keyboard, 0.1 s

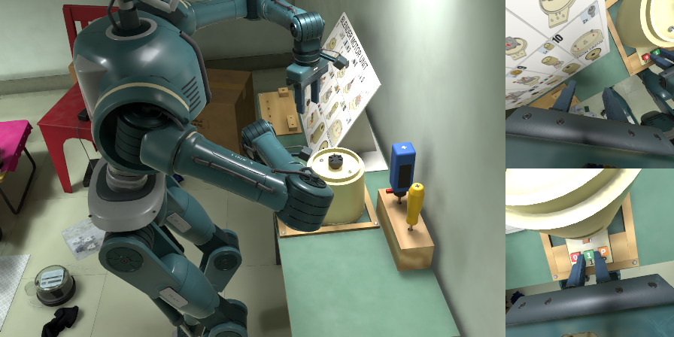R 27 897 975, 30 95 2, 8 -1 -100, 17. L 87 754 1177, 1 100 0, -66 0 -75, 50. Base. Camera 1734, -4 63 77, 100 7 0

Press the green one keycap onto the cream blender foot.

R> x17
